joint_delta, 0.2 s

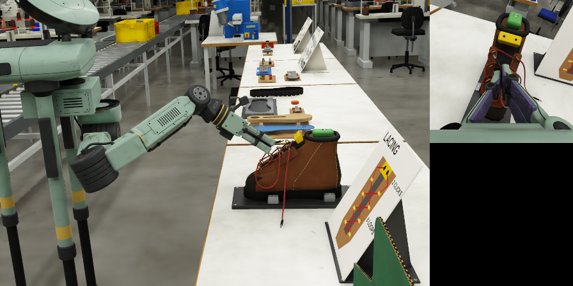R joints 91 91 -67 133 -114 69 39, 717 -156 173, 81 -6 -58, 4 -99 15, 2. Torso joints 618. Base. Camera 463 -1659 647, 7 95 -29, 100 -8 -5

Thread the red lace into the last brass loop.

R503496495503495498499498 B500500500
